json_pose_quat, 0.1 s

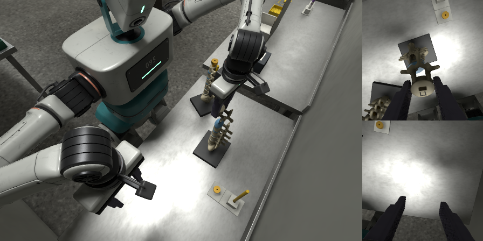R 340 -330 364, 0 0 -100, 2 -100 0, 62. L 403 40 345, -3 1 -100, -17 -99 0, 40. Base. Camera 495 -337 873, -28 43 -86, 82 58 2
{"right": {"position": [0.340, -0.330, 0.364], "rotation": [0.001, -1.000, -0.011, 0.001], "gripper": 0.062}, "left": {"position": [0.403, 0.040, 0.345], "rotation": [0.003, -0.996, 0.083, 0.016], "gripper": 0.040}, "base": [0.000, 0.000, 0.000]}

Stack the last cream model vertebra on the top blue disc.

{"right": {"position": [0.340, -0.329, 0.364]}, "left": {"position": [0.427, 0.051, 0.330], "rotation": [0.001, -1.000, 0.015, 0.003], "gripper": 0.035}}
